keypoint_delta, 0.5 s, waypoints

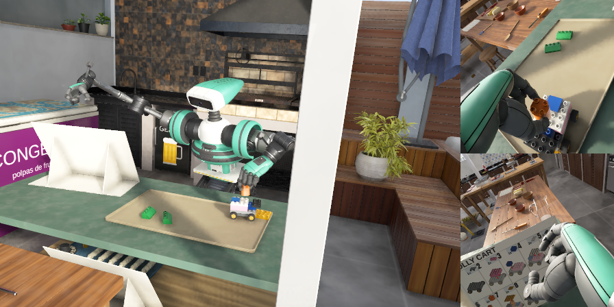R -676 229 1643, 57 57 -59, -72 1 -69, 22, tips 16 21 106, 17 73 107, 6 44 74, -10 40 66, -22 39 59. L 88 449 1242, -19 97 17, 78 4 62, 16, tips 15 -25 124, 16 -66 125, 6 -45 63, -10 -43 56, -22 -42 50. Base. Camera 568, 2 25 97, 100 -7 0

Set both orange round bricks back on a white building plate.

R501500500501501502494502497t500500500m500500500r500500500l500500499 L515522479465483528487484549t501484496i502515496m500501500r500500500l500500500 B500500500
